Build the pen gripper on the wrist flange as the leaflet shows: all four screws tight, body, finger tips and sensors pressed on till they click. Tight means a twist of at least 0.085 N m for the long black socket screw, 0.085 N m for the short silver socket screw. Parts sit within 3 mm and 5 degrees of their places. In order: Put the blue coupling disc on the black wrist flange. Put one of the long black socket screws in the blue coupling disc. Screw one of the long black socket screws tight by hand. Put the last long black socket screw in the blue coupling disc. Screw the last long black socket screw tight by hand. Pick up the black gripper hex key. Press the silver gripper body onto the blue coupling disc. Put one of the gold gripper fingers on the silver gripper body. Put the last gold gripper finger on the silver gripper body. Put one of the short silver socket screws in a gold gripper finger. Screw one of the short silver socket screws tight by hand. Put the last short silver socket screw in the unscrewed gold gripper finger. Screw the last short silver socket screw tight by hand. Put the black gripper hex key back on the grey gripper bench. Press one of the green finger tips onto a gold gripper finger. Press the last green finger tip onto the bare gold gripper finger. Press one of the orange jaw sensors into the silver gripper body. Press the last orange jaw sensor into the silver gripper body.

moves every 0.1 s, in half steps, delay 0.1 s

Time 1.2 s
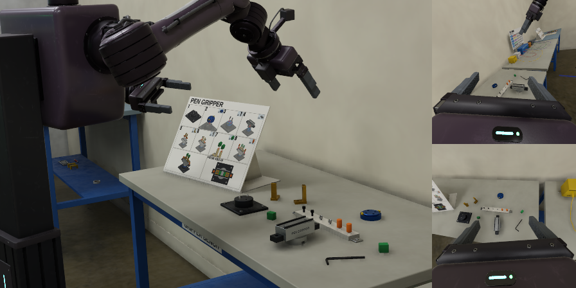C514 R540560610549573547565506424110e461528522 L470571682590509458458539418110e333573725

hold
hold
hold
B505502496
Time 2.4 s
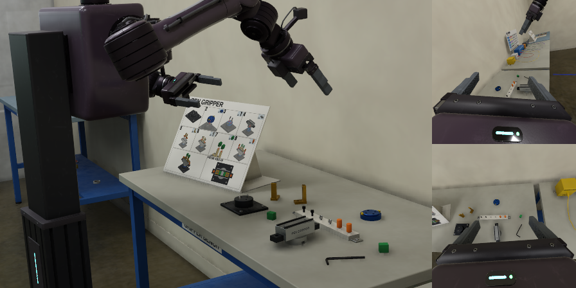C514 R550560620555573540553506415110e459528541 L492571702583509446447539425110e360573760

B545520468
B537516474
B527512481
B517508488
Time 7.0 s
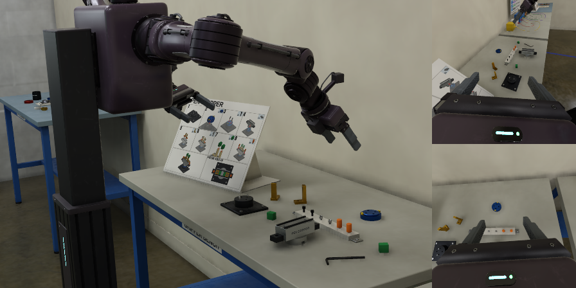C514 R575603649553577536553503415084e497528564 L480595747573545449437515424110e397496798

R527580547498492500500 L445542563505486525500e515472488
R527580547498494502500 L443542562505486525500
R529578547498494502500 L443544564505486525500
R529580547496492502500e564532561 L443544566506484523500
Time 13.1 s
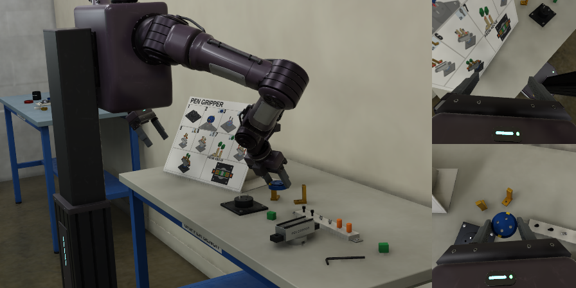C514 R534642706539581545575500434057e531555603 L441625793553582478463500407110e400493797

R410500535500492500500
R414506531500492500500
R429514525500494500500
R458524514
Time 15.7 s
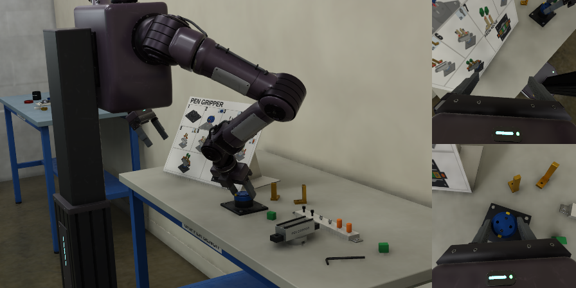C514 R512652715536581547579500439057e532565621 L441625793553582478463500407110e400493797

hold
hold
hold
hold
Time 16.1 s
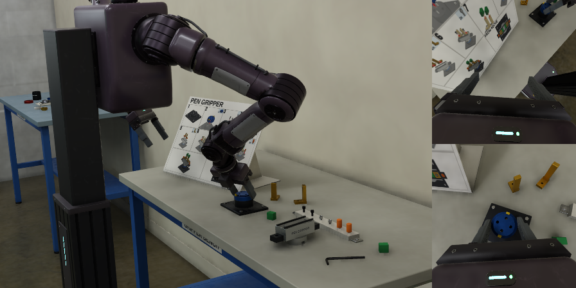C514 R511652715536581547579500439057e532565621 L441625793553582478463500407110e400493797

hold
R500500496500500500515
hold
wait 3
R498498498
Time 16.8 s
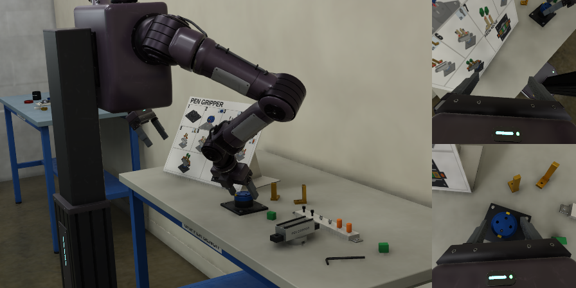C514 R512652715536581546579500439072e532565621 L442625793553582478463500407110e400493797

hold
R498494496
R497486494502500500460
R497468488498500502460
R500448478493500505460
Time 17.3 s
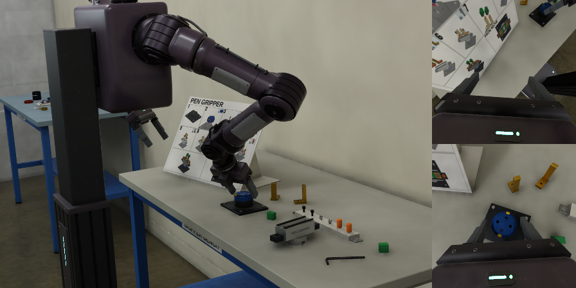C514 R511651715536581547579500439072e532564620 L441625793553582478463500407110e400493797

R515448471489500509500
R536462465485500512464
R552474459480500516500
R565480456478500516500
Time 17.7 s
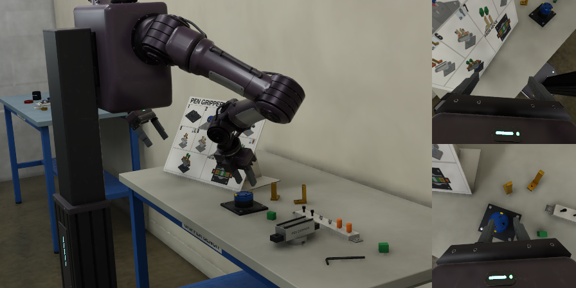C514 R515641710531586541579501439034e530564611 L441625793553582478463500407110e400493797

R571484455476500516500
R573486455476502518500
R573490457478502518500
R573494459478500516500
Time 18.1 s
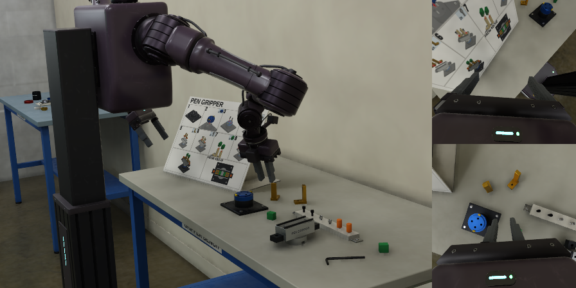C514 R528637702521594528579500439027e532559610 L442625793553582478463500407110e400493797

R568496461480500516500e518470520
R564502462480500516500e523462529
R558510466480500516500e523464535
R545518472483500512500e518472538
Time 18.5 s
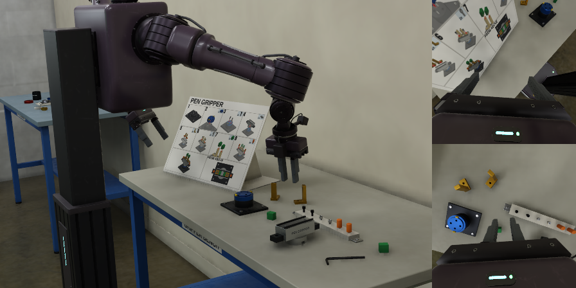C514 R545637692507599510579500439027e536553613 L442625793553582478463500407110e400493797

R528524481489500509500e513482533
R511524489494500503500e508492523
R501516494e503500512
R500508498500500500500e501502508
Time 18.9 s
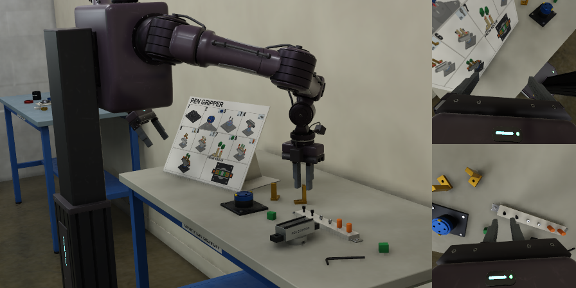C514 R553642688500600500579500438027e539548620 L442625793553582478463500407110e400493797

hold
hold
hold
hold
hold
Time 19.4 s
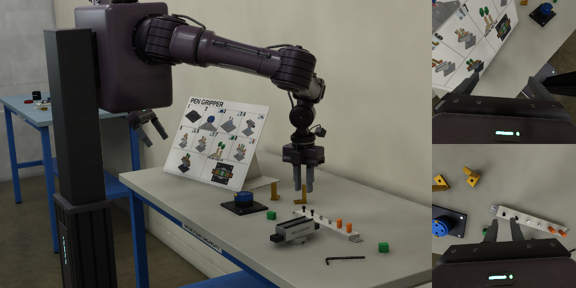C514 R553643688500600500579500439027e539548620 L442625793553582478463500407110e400493797

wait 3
R498510496
R498524496
R498538498
R498546498
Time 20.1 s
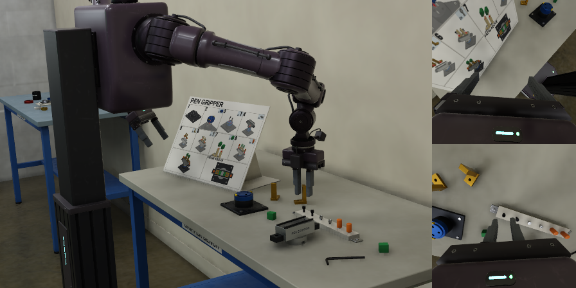C514 R553646688500600500579500438027e538550620 L441625793553582478463500407110e400493797

R498542496
R498530498
R498516498
R498506498
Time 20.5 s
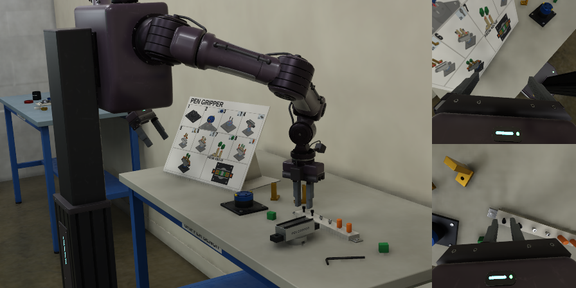C514 R552655688500600500579500439027e537554622 L442625793553582478463500407110e400493797

hold
hold
R500498498500500500474
hold
hold
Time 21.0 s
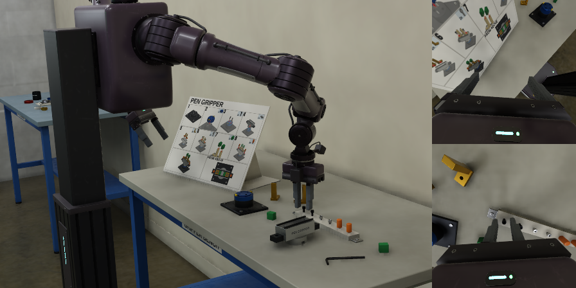C514 R552656688500600500579500438027e537554623 L441625793553582478463500407110e400493797

hold
hold
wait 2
R498492498
R496480500
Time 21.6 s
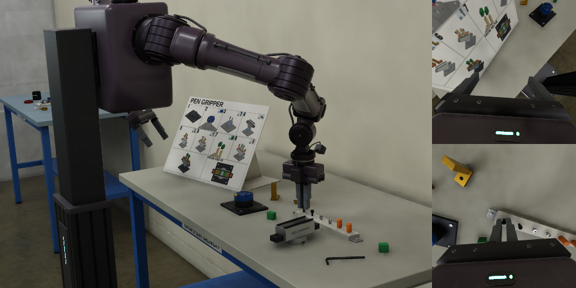C514 R552655688500600500579500439009e537554623 L441625793553582478463500407110e400493797

R487456505
R471438513
R447440527e510472515
R427452541e516460540
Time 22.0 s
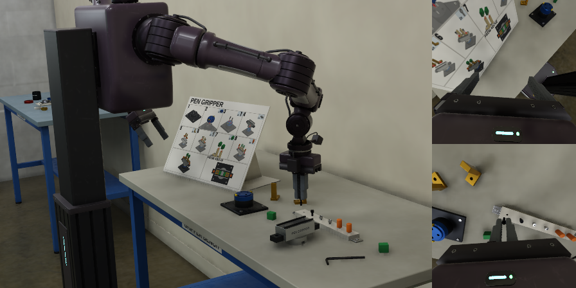C514 R551649689500600500579500438009e538551621 L442625793553582478463500407110e400493797

R417466546e515462554
R413474545e510470559
R411480547e505476571
R413486545500500500500e501484572
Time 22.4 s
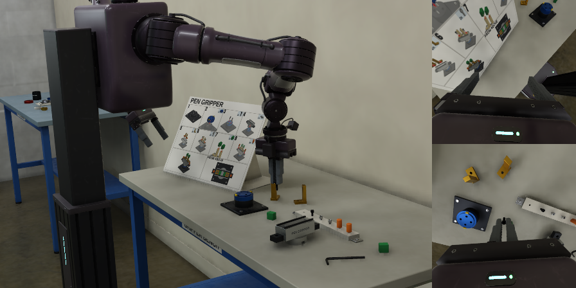C514 R534639698500600500579500438009e541543631 L441625793553582478463500407110e400493797

R419498542e495498570
R430510535e491502565
R458522520e493496546
R483526506
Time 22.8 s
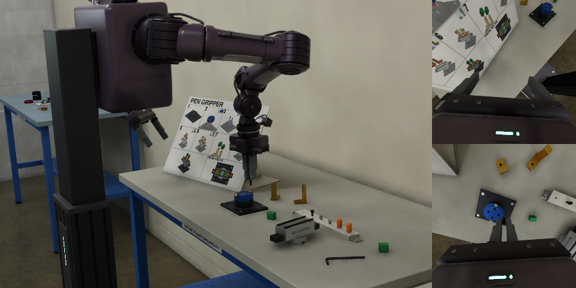C514 R514638709500600500579500438009e540541646 L441625793553582478463500407110e401493797

R496518500
R498510498
R500502498
hold
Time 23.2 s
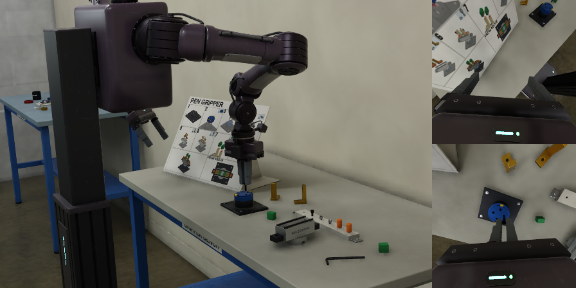C514 R512643711500600500579500438009e539542649 L442625793553582478463500407110e401493797

hold
hold
hold
hold
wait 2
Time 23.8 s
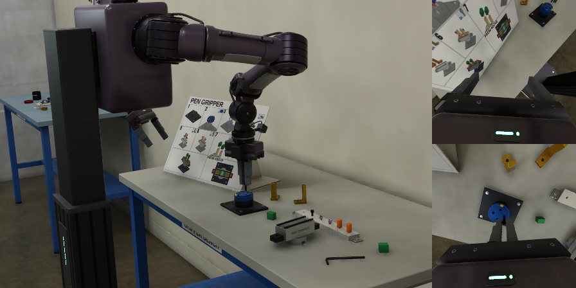C514 R512643711500600500579500438009e539542649 L442625793553582478463500407110e400493797

R498502498
R500506496
R500508496
R500508498
R498508498
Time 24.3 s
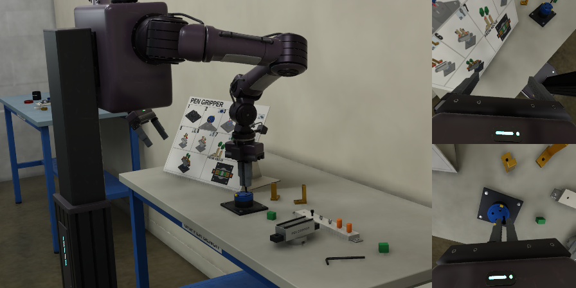C514 R512644710500600500579500438009e539543649 L441625793553582478463500407110e401493797

R498508496
R500508498
R500510498
R498510498
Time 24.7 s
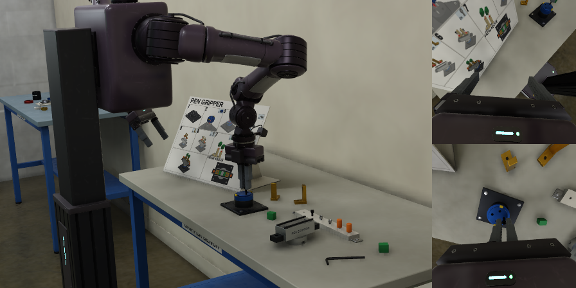C514 R512646711500600500579500438009e539544650 L441625793553582478463500407110e401493797

R498508498
R498508496
R498508496
R500508498
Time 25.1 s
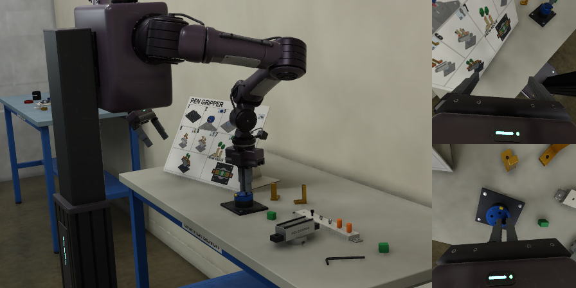C514 R512648710500600500579500438009e539545650 L442625793553582478463500407110e401493797

R500508498
R500498498
hold
hold
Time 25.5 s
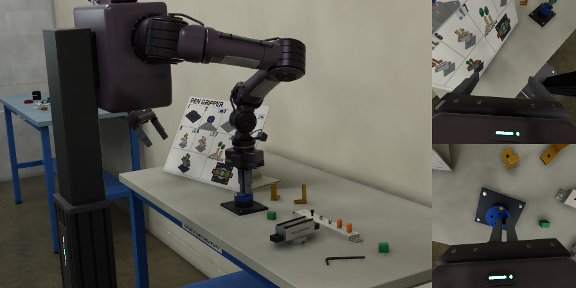C514 R512649710500600500579500439009e538546650 L441625793553582478463500407110e400493797

hold
hold
hold
R500500498500514500500
R500500498500530500500
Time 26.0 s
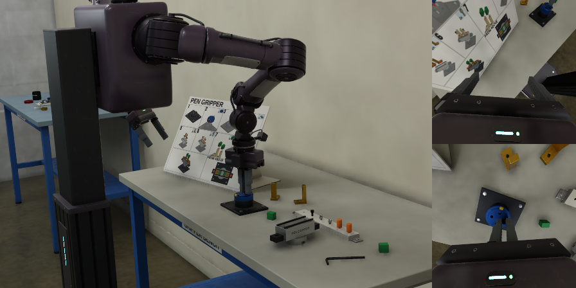C514 R512649710500600500578500437009e538546650 L441625793553582478463500407110e401493797

R498502498500536500500
R500502498500534498500
R500502498500534500500
R500502498500532500515
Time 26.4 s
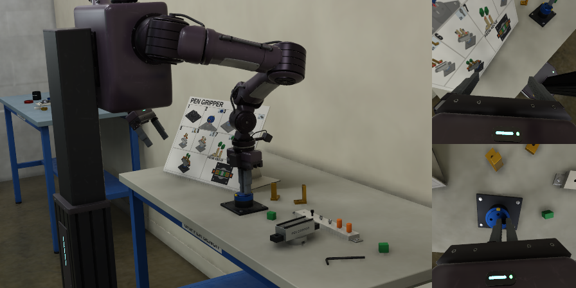C514 R512649711500600500559500419009e538548649 L441625793553582478463500407110e400493797

R500502498500520500508
hold
hold
hold
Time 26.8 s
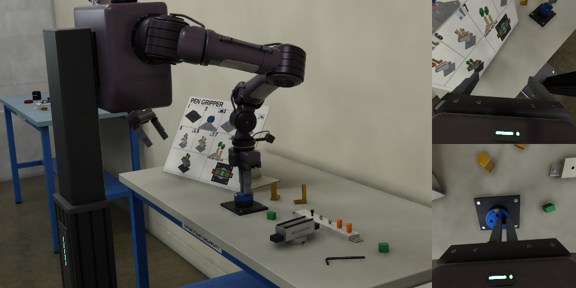C514 R512649711500600499549500413009e538549649 L441625793553582478463500407110e400493797

hold
hold
R498496498502492500500
R498496498502476500500
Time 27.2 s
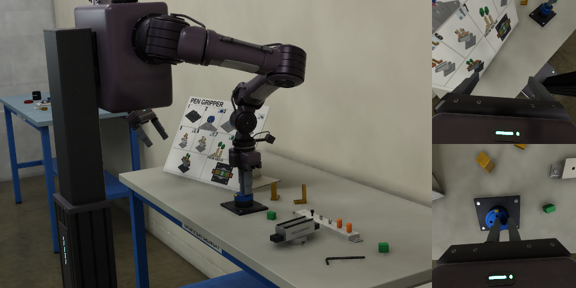C514 R512649711500600500550500413017e538549649 L442625793553582478463500407110e401493797

R500498498500446500500
R500498498500418500500
R500498498500404500500
R498498498500402500500e502468520
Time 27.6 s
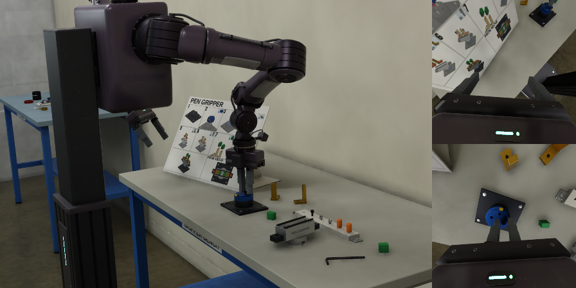C514 R513649711500600500584500446017e538546650 L442625793553582478463500407110e401493797

R498498498502404500500
R498498498502402500500
R498498496500402500500
R498500496500404500500
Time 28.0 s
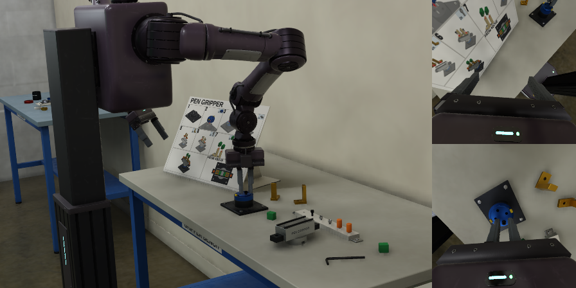C514 R512649711500600500598500518017e539540654 L441625793553582478463500407110e400493797

R500500498502404500500e496468524
R500498498500402500500
R500498498500402500500e497486512
R498498498500404500500
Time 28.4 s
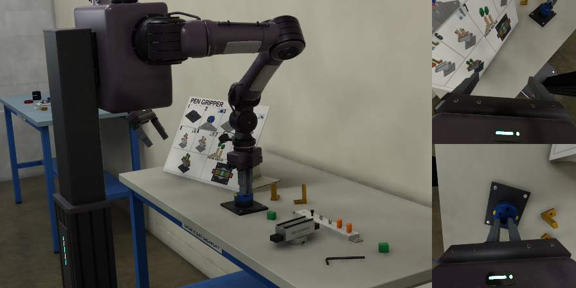C514 R512649711500600500567500574017e538533659 L442625793553582478463500407110e401493797

R498500498500404500500
R500498498500410500500
R500498498500444500500
hold
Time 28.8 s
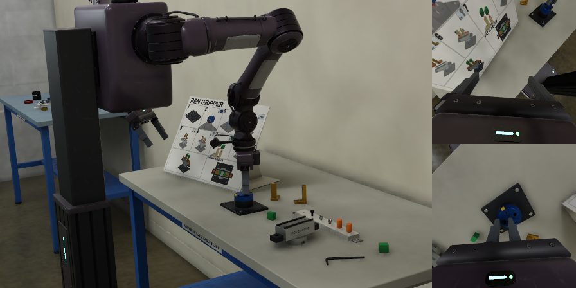C514 R513649711500600500496500600017e537528662 L442625793553582478463500407110e401493797

hold
R498498496502500500483
hold
R500500498500500500500
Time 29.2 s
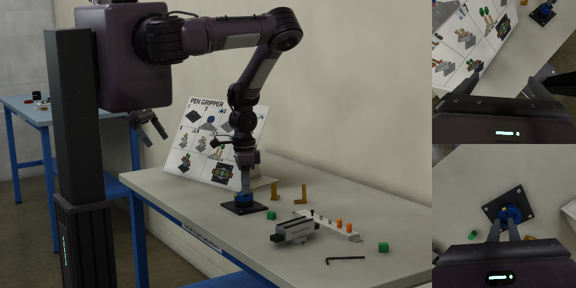C514 R512649711500600500493500600017e536528662 L442625793553582478463500407110e401493797

hold
hold
hold
R498498498500508500500
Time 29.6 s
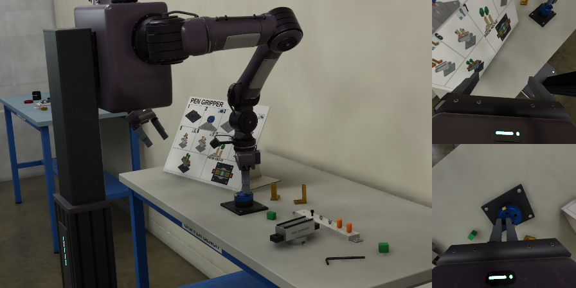C514 R512649711500600500493500600009e536528662 L441625793553582478463500407110e401493797

R498498498500546500500
R498498498500586500500
R498498498500604500500
R498498498502608500500
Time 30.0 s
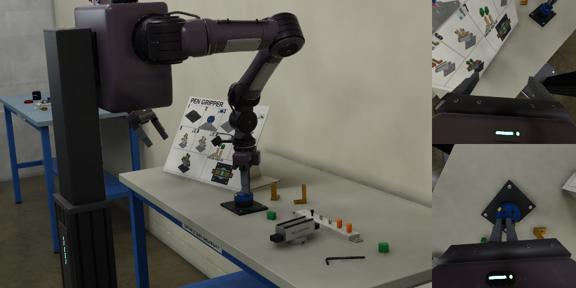C514 R512649711500600500527500596009e537531660 L442625793553582478463500407110e401493797

R498498498502608500500
R498498498500608500500
R498498498500608500500
R498498498500608500500
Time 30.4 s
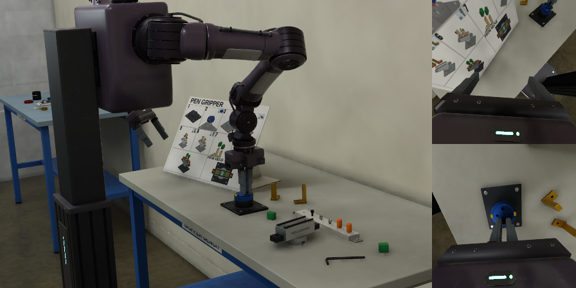C514 R512649711500600500593500536009e539539654 L442625793553582478463500407110e401493797

R498498498502608500500
R498500498502608500500
R500500498500606500500
R500500498500606500500
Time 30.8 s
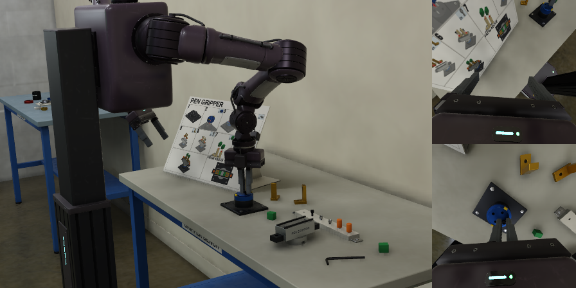C514 R512649711500600500594500465009e538547649 L442625793553582478463500407110e401493797

R500500498500608500500
R500500498500608500500e495522493
R500500498500608500500
R500500498500608500500e496510502
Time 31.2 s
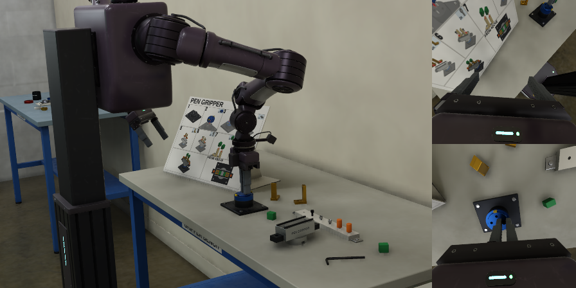C514 R512649711500600500538500407009e537553647 L441625793553582478463500407110e401493797

R500500498500608500500e498502504
R500500498500608500500e499496506
R500500498500608500500
R500500496498608500500e499500506
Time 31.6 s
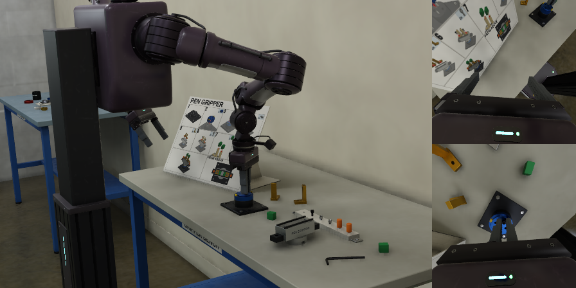C514 R512649711500600500448500415009e537554646 L441625793553582478463500407110e400493797

R500500496500608500500e499500506
R500500496500606500500e501494506
R500500496500608500500
R498500496500608500500e498504504
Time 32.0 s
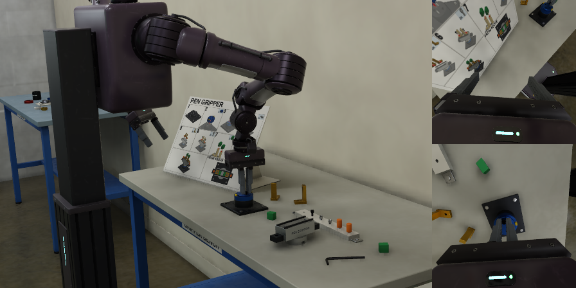C514 R512649711500600500402500480009e537554646 L441625793553582478463500407110e401493797

R498500496500608500500e500498504
R498500496500608500500
R498500496500608500500
R498500496500600500500
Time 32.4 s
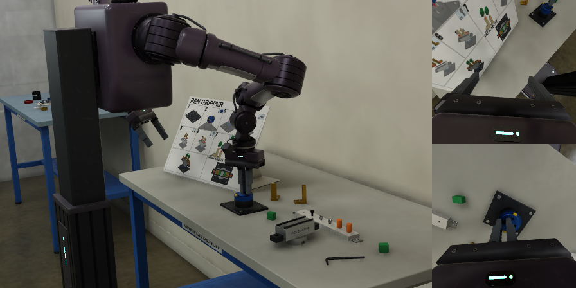C514 R512649711500600500419500559009e536556645 L442625793553582478463500407110e401493797

R498498498500562500500
hold
R498498498500502502500
hold
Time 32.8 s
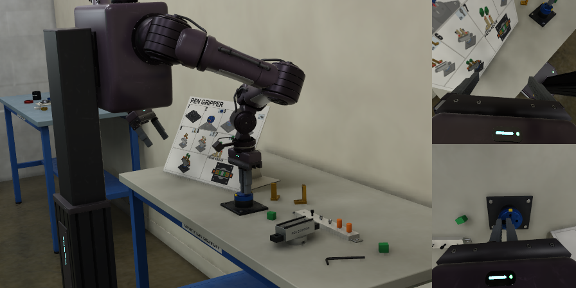C514 R512649711500600500447500585009e535559644 L442625793553582478463500407110e401493797

R498498498500500500500
hold
R498498498500500500515
R498498498500500500508
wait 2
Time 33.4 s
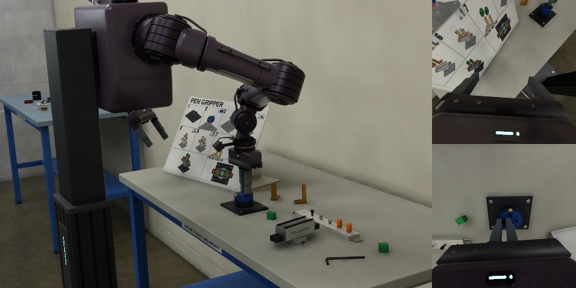C514 R512649711500600500447500585009e535559644 L442625793553582478463500407110e401493797

R500500496500492500500e503490506
R500500496500454500500
R498498498500414500500
R498498498500396500500
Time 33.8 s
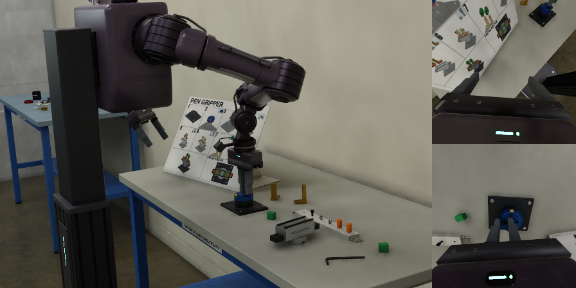C514 R512649711500600500435500576017e536558645 L441625793553582478463500407110e401493797

R500498498502392500500e507474515
R500500498502392500500
R500500498500392500500
R498498496500392500500e504472521
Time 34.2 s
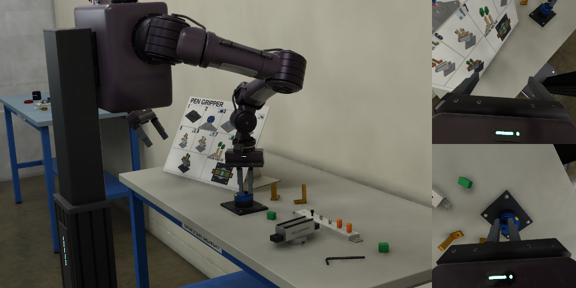C514 R512649711500600500400500505017e537552647 L441625793553582478463500407110e401493797

R498498498500392500500
R500498498500392500500
R500498496500392500500e502468522
R498498498502392500500
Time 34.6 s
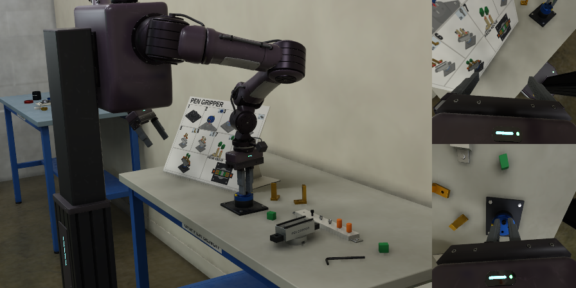C514 R512649711500600499429500429017e538546651 L441625793553582478463500407110e401493797

R498498498502394500500
R498500498500394500500e497468526
R500500498500392500500
R500498498500392500500
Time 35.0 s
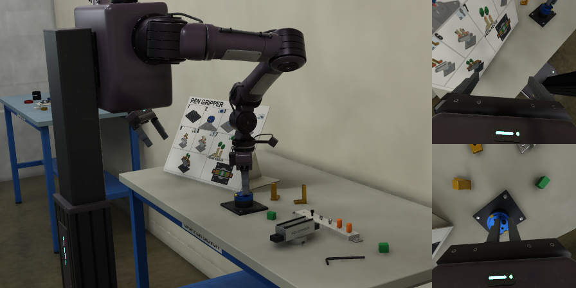C514 R512649711500600500504500400017e538539655 L442625793553582478463500407110e401493797

R498498498502392500500
R498498496502392500500e497482512
R500498496500392500500e500500500
R500498498500394500500e500502500
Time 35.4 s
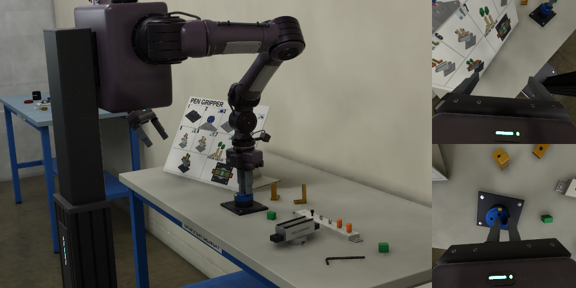C514 R512649711500600500576500435017e538533659 L441625793553582478463500407110e401493797

R500500498500394500500e500502500
R500500498500392500500e500502500
R500500498500392500500e500502500
R498498498500392500500e500502500
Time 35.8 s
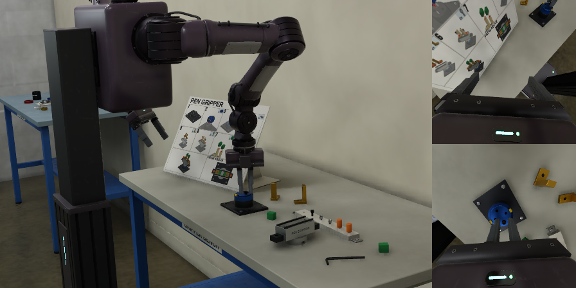C514 R512649711500600500599500512017e538533658 L442625793553582478463500407110e401493797

R498498498500392500500e500502500
R498500496500392500500
R500500498500392500500e500496502
R500498498500392500500
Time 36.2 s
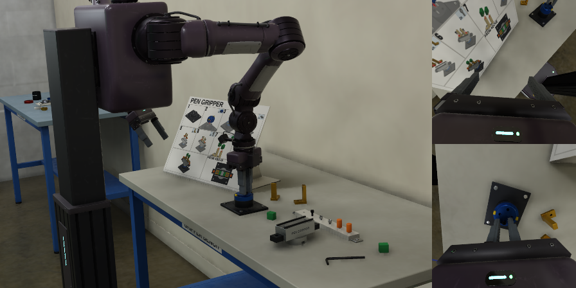C514 R512649711500600500558500581017e538532659 L442625793553582478463500407110e401493797

R498498496500400502500
R498498498500438500500
hold
R498498498500498500500
